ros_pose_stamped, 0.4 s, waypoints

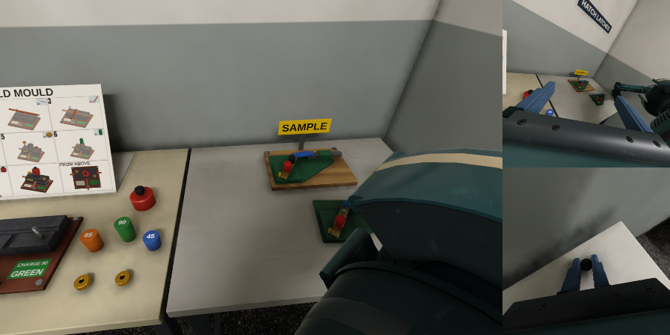R -6 -662 879, -49 -31 -81, -53 85 0, 20. L 396 58 1182, 13 -99 -7, -96 -15 24, 110. Base. Camera 91 -60 1366, 55 -54 -64, -70 -72 0
right_pose: {position: {x: -0.0057, y: -0.6623, z: 0.8789}, orientation: {x: 0.264, y: -0.915, z: 0.086, w: 0.294}}
right_gripper: {position: 0.0198}
left_pose: {position: {x: 0.3960, y: 0.0581, z: 1.1816}, orientation: {x: 0.604, y: -0.412, z: 0.456, w: 0.507}}
left_gripper: {position: 0.1100}
base: {forward: 0.0000, left: 0.0000, turn_left: 0.000}

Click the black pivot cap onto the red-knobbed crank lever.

right_pose: {position: {x: 0.0034, y: -0.6568, z: 0.8931}, orientation: {x: 0.278, y: -0.910, z: 0.091, w: 0.292}}
right_gripper: {position: 0.0001}
base: {forward: -0.0001, left: 0.0000, turn_left: 0.000}
